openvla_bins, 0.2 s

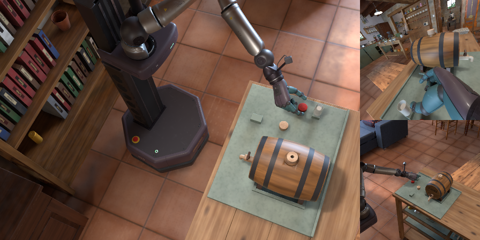R 477 -56 1517, 85 40 35, -26 89 -38, 35, tips 15 12 125, 15 81 125, 6 43 74, -10 40 66, -21 40 59. Base. Camera 1547, -14 -42 -90

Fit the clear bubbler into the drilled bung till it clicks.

142 127 144 127 125 122 94 128 128 128 128 128 128 128 128 128 128 128 128 128 128 128 128 128 128
